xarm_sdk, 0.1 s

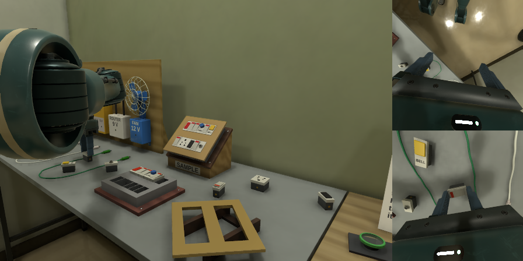R 605 -37 825, 0 0 -100, 69 72 0, 41. L 296 149 1028, 0 0 -100, 0 100 0, 110. Base. Camera -327 -431 1116, 97 -1 -22, -1 -100 0
right.set_servo_cartesian([604.7, -37.4, 824.8, -180.0, 0.0, 136.4])
right.set_gripper_position(317)
left.set_servo_cartesian([295.8, 148.5, 1028.2, 180.0, -0.2, -180.0])
left.set_gripper_position(850)
base.move(0.0, 0.0, 0.0)

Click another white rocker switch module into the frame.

right.set_servo_cartesian([588.7, -50.8, 849.8, -180.0, 0.0, 141.4])
right.set_gripper_position(242)
left.set_servo_cartesian([295.7, 148.4, 1028.3, 180.0, -0.2, -180.0])
base.move(0.0, 0.1, 0.0)
